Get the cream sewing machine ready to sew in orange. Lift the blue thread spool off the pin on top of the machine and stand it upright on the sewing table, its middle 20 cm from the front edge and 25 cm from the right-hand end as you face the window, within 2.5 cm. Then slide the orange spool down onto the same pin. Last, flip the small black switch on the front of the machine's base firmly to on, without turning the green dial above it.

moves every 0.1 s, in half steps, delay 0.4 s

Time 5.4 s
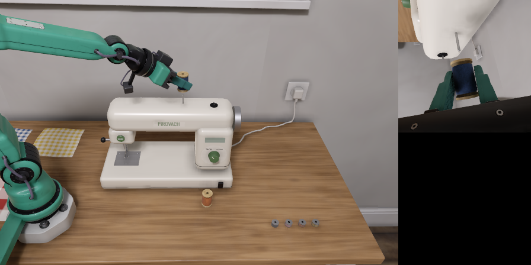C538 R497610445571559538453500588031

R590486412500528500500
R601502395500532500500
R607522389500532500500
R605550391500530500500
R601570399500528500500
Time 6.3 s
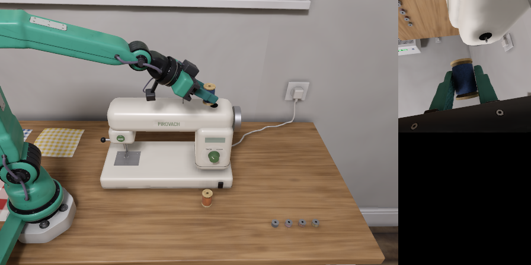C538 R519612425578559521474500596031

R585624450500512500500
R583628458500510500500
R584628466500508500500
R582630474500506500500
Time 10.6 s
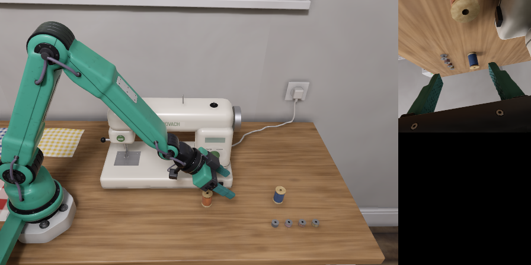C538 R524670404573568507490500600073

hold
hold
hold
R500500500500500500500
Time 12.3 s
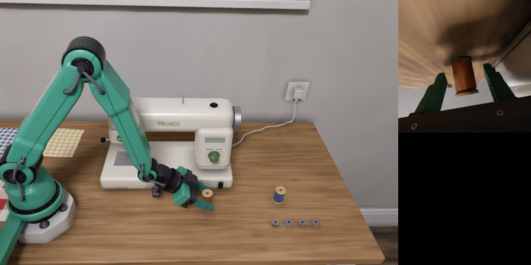C538 R516689407577563510487500599058

R500500500500500500460
R500500500500500500490
R500500500500500500490
R500496500500500500490
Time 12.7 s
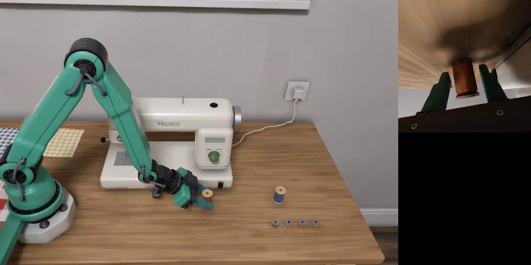C538 R516689407577563510487500599031

R504470502
R508442501
R510422501
R510420501
R508440501
hold
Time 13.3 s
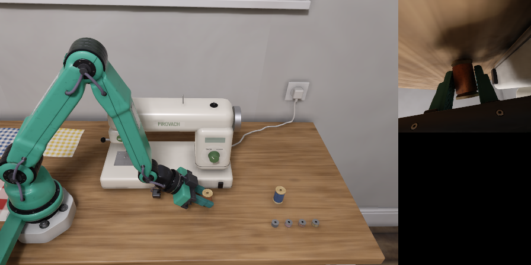C538 R517687407577563510487500599031

hold
hold
R500498500
hold
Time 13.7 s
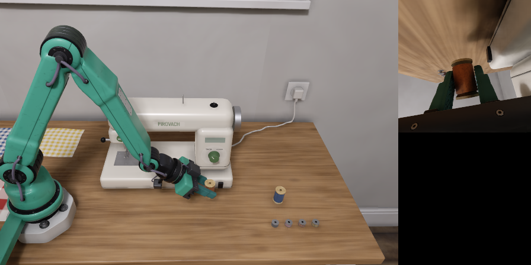C538 R518676407577563510487500599031

R498496498
R494476494
R487450489500502500500
R481414481500504500500
R476388476500506500500
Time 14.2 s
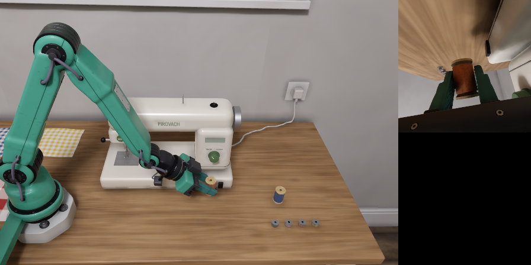C538 R518675407577563510487500599031

R473370480
R471360490500502500500
R470358506500498500500
R470358524500494500500
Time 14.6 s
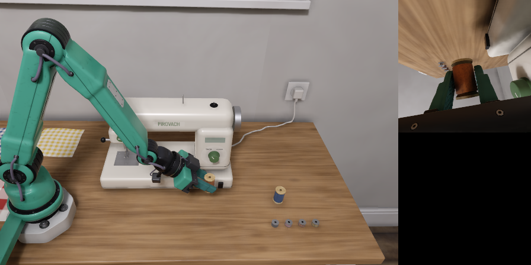C538 R516668405577563509488500599031

R469362544500488500500
R468368560500484500500
R467376578500480500500
R466386593500476500500
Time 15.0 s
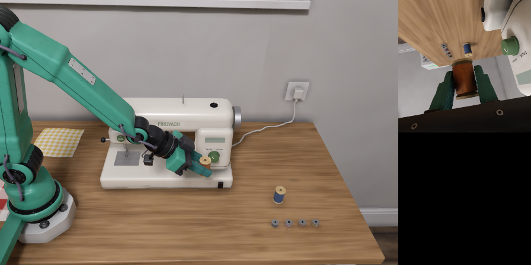C538 R512647404577563509489500599031

R463398609500472500500
R462410621500468500500
R459430631500466500500
R457448635500464500500
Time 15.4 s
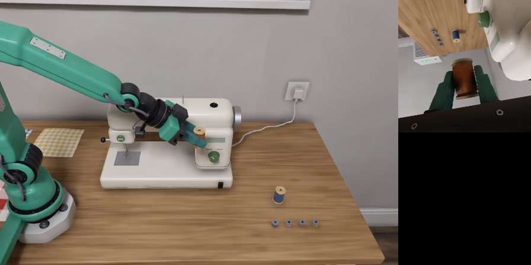C538 R507627412576563515481500598031

R458472621500468500500
R463492599502474500500
R474502566
hold
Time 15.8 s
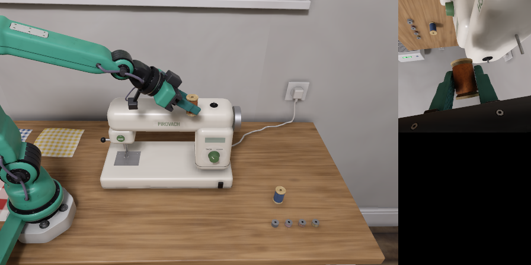C538 R502614430573563526466500594031

R493502517500496500500
hold
hold
hold
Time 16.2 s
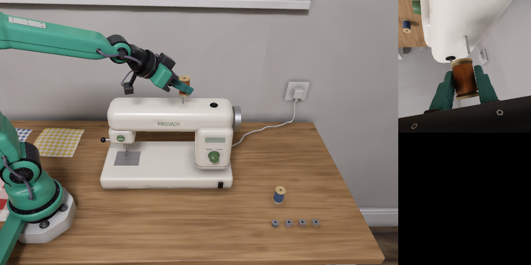C538 R497612444569563536454500589031

R500508500
R500514500
R500522500
R500526500
R500532500
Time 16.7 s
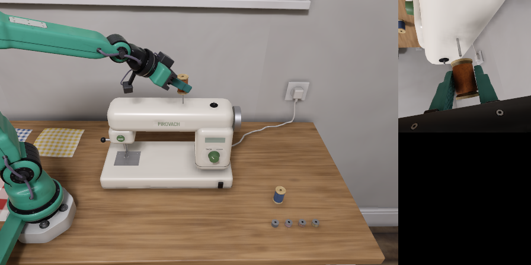C538 R496612445569563537453500588031

R500540500
R500540500
R500536500
R500526500
